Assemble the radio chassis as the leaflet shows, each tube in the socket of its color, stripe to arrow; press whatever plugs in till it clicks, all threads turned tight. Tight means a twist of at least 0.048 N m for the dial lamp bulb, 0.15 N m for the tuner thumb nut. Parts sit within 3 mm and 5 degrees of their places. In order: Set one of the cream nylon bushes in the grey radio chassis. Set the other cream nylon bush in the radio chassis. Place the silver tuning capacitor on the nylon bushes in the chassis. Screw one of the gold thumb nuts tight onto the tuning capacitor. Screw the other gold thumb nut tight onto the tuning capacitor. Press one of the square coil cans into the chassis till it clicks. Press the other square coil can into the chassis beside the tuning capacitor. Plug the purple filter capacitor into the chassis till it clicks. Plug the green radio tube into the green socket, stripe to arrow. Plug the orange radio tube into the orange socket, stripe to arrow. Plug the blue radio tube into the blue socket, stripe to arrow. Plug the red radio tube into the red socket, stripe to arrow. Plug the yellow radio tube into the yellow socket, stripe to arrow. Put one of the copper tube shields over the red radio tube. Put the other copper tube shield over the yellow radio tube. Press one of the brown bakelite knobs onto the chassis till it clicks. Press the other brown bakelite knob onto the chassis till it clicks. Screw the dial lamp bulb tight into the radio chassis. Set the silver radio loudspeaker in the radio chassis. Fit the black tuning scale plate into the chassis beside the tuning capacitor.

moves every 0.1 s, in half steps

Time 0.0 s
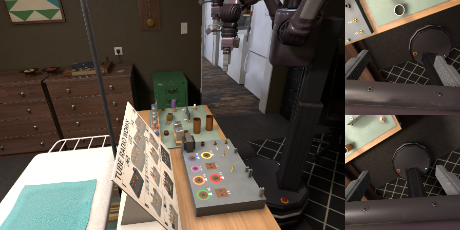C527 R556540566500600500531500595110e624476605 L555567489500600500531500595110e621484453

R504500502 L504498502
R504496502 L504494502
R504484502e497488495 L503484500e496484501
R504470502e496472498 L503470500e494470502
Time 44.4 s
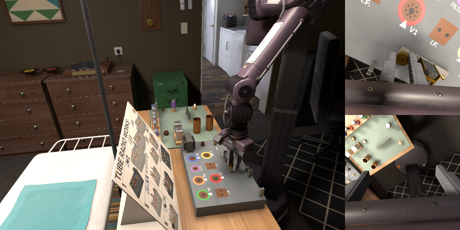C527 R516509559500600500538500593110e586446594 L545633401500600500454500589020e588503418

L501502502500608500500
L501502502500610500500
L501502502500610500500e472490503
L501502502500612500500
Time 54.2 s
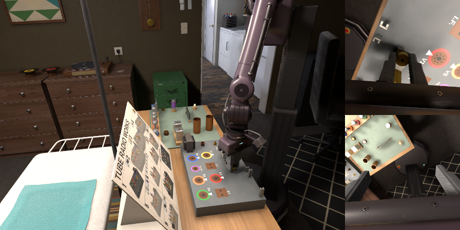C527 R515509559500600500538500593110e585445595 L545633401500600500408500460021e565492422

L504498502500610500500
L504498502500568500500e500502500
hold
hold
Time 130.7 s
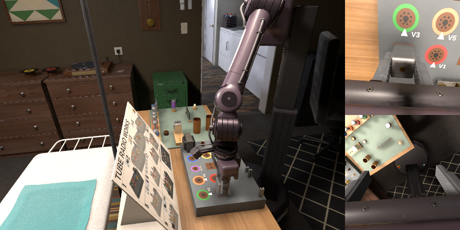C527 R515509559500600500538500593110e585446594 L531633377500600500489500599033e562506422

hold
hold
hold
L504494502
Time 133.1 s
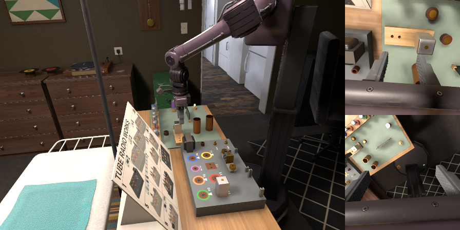C527 R515509559500600500538500593110e585446594 L501622471500600500489500599047e548515429

L484526560
L495530528e475522523
L501520509e485508513
hold
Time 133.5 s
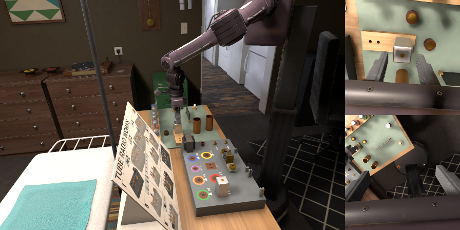C527 R515509559500600500538500593110e585446594 L498628480500600500489500599047e542520434

hold
hold
L504514502
L504530502
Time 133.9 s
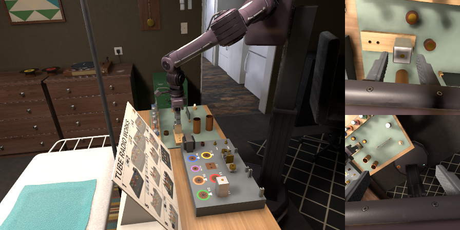C527 R515509559500600500538500593110e585446594 L498629480500600500489500599047e542521435

L503536500
L503534500
L503526500
L504516499498500501460
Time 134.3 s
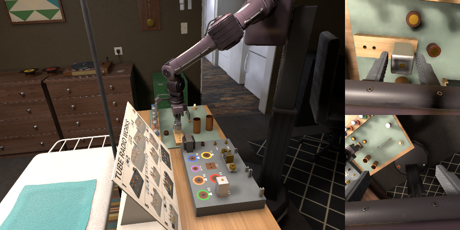C527 R515509559500600500538500593110e585446594 L498637480501600500489500599047e540524437

L503508500500500503460
L503500500501500502460
L503496500500500500500
hold
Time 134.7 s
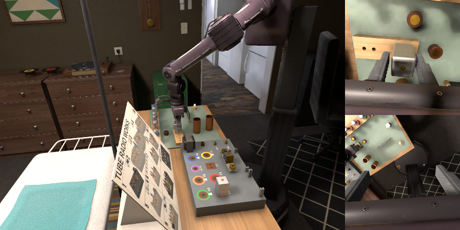C527 R515509559500600500538500593110e585446594 L498638480500600500489500599036e541524437

L501498502500500500464
L501494502
L503476500
L504450499
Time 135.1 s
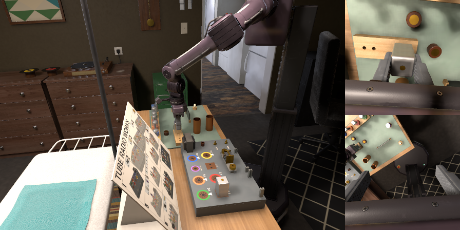C527 R515509559500600500538500593110e585446594 L498637480500600500489500599033e541524436

L508420497
L518398487
L536398467
L555412446
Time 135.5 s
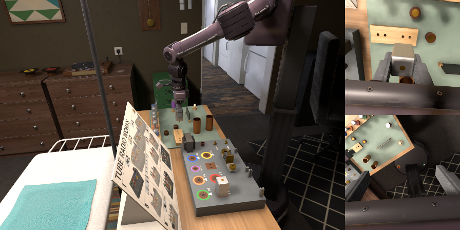C527 R515509559500600500538500593110e585446594 L502616476500600500489500599033e548514429

L568436422
L573460406
L570482399e592440474
L563498392
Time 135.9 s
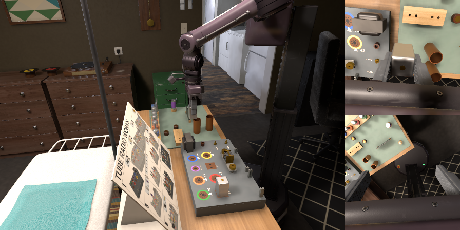C527 R516509559500600500538500593110e585446594 L516607456500600500489500599033e569498420

L552506387
L543510384
L531518382
L521526382
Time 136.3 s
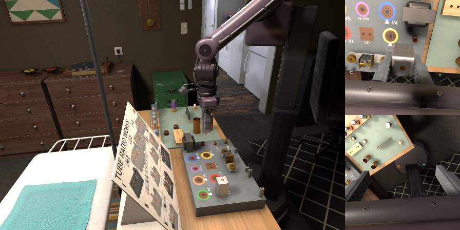C527 R515509559500600500538500593110e585446594 L526609430500600500490500599033e580489420

L516536391
L510546407
L503548442
L501540474
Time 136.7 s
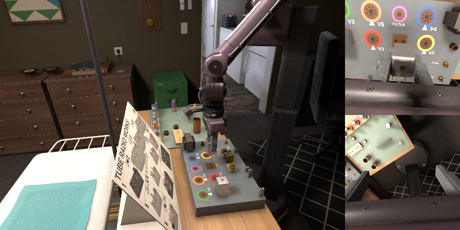C527 R515509559500600500538500593110e585446594 L527619410500600501490499599033e576492420

L504524495
L504510502
hold
hold
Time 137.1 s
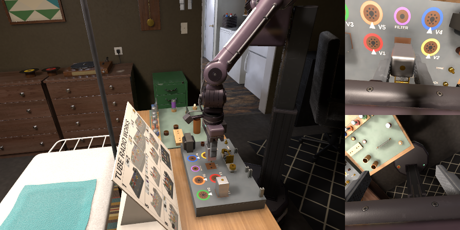C527 R515509559500600500538500593110e585446594 L527623410500600500490500599033e574494420

hold
hold
L503512500
L504526502
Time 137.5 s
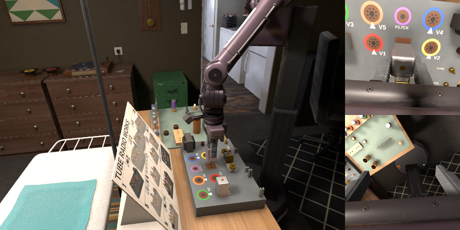C527 R515509559500600500538500593110e585446594 L527624409500600500489500599033e573495420

L504528502
L503522500
L503516500
L503510500
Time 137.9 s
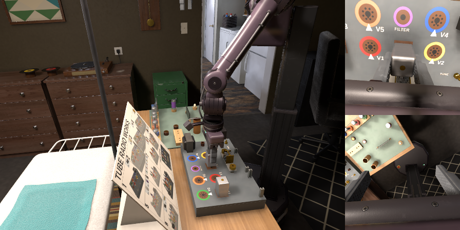C527 R515509559500600500538500593110e585446594 L527630409500600500490500599033e570498420

L504504502
hold
hold
hold
L501506502
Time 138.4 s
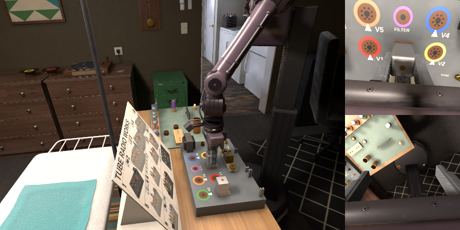C527 R515509559500600500538500593110e585446594 L527631409500600500489500599033e569498420

L501512502
L503516500
L503518500
L503524500
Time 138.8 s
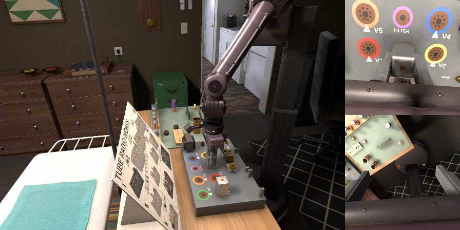C527 R516509560500600500538500593110e585446594 L527632409500600500489500599033e568499421

L503528500
L503528500
L503526500
L503516500
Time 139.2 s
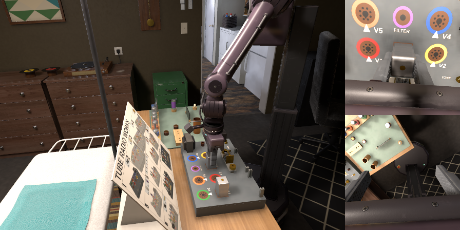C527 R516509560500600500538500593110e585446593 L527632409499600500489500599033e567500421

L503504500
L503500500
L503498500
L503496500
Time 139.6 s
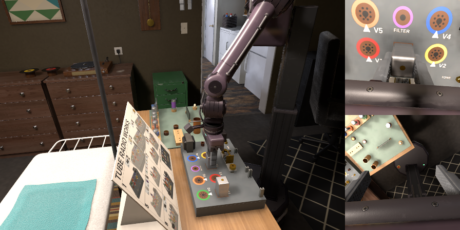C527 R515510559500600500538500593110e585446593 L527633409500600500489500599033e568499421

hold
hold
hold
hold
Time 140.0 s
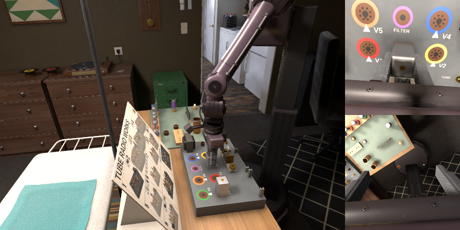C527 R515509559500600500538500593110e586446594 L527633409500600500489500599033e568499421

L501494502
hold
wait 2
L503498500
L503500500500500500511
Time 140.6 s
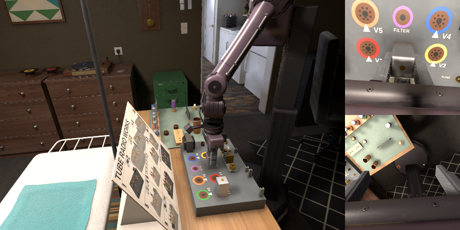C527 R515509559500600500538500593110e586446594 L527633410500600500489500599033e568499421

L503502500
hold
hold
hold
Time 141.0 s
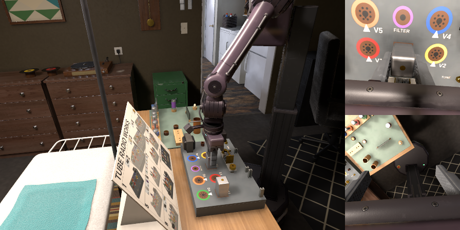C527 R515509559500600500538500593110e585446594 L527633409500600500489500599043e568499421

L501500502
L502494503
L502474503
L504452502500500500494e528482495
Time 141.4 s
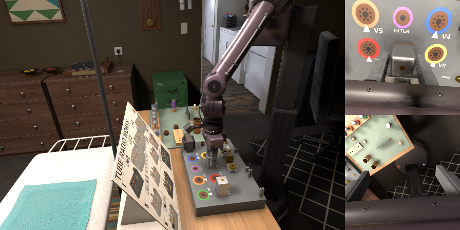C527 R515509559500600500538500593110e586446594 L527631410500600500489500599044e569498420

L506434501
L502428506
L497438527
L488454553500502500500
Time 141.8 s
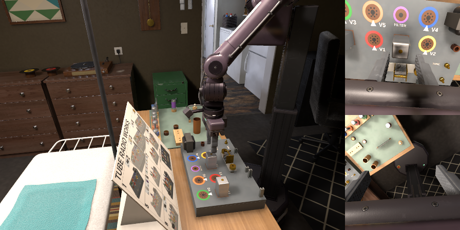C527 R516509559500600500538500593110e585446595 L527617412500600500489500599038e578492420

L480474583
L476488608500504500500
L474498622
L474504622500504500500
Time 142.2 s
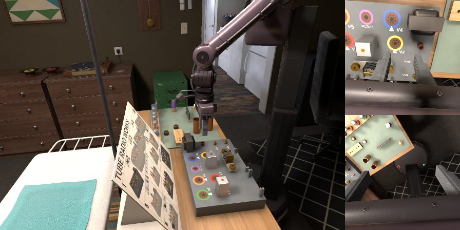C527 R515509559500600500538500593110e585446594 L521613434500600500492500600038e575493420

L473506620500506500500
L473506620
L474506622500504500500
L474506622500506500500
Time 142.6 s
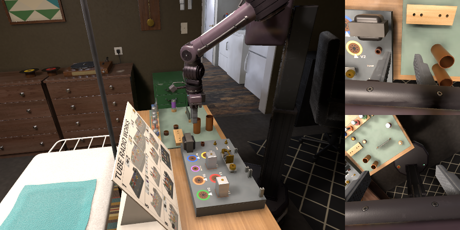C527 R515509559500600500538500593110e585446594 L515615460500600500495500600038e562503422

L474506622500506500500
L473506620500506500500
L473506620
L473506620500504500500e419552565
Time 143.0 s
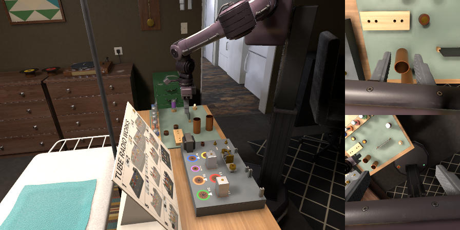C527 R515509559500600500538500593110e585446594 L508617487500600500499500600038e545516431

L474508622500506500500e420546577
L474506622501506502500
L475506621500506500500
L473506620
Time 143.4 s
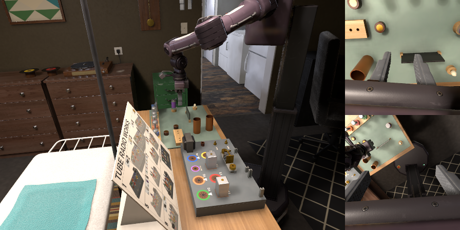C527 R515509559500600500538500593110e585445594 L502619514500600500503500600038e529526450

L474506622501504502500
L476506618501504502500e453512610
L478510607500504500500e459498608
L481516587e473500593
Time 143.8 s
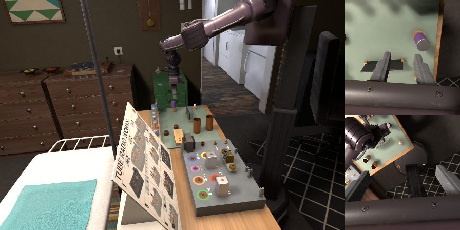C527 R515509559500600500538500593110e585445594 L495621539501600500506500600038e518530474

L489524554e490512561
L497526524
L502516506
hold
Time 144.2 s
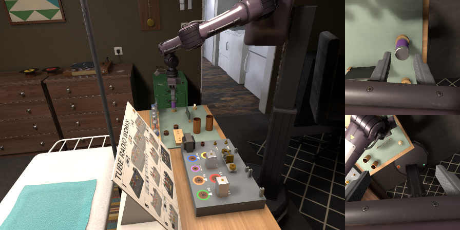C527 R515509559500600500538500593110e585446594 L493626547501600500506500600038e517532482

hold
hold
hold
hold
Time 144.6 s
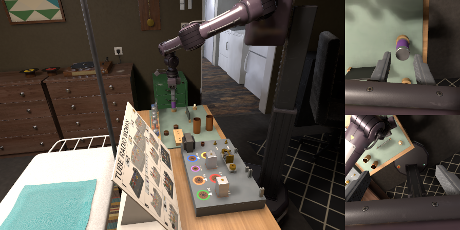C527 R515509559500600500538500593110e585446594 L493626547500600500506500600038e517532482

L503518500
L503536500
L504544502
L501540502
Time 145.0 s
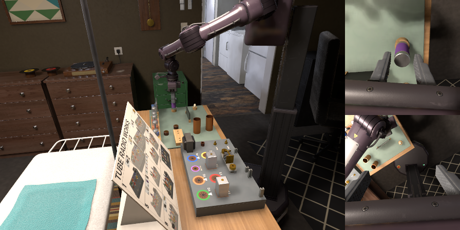C527 R515509559500600500538500593110e585446594 L493633547501600500507500600038e518535484

L503530500
L501518502500502503462
L503510500
hold
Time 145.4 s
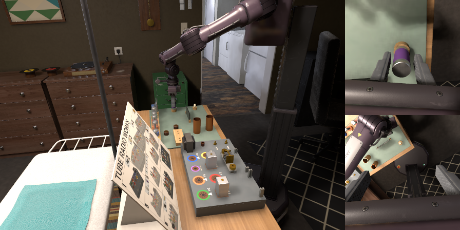C527 R515509559500600500538500593110e585446594 L493638547500600500507500600038e519537485

hold
hold
hold
hold
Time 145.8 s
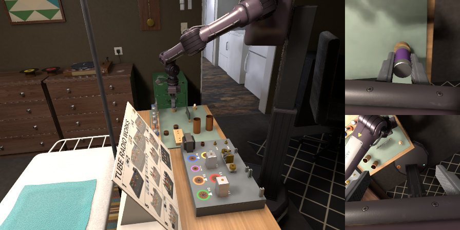C527 R515509559500600500538500593110e585446594 L493638547500600500507500600024e519537485

hold
L503494500
L503474500
L503450500
L505420497
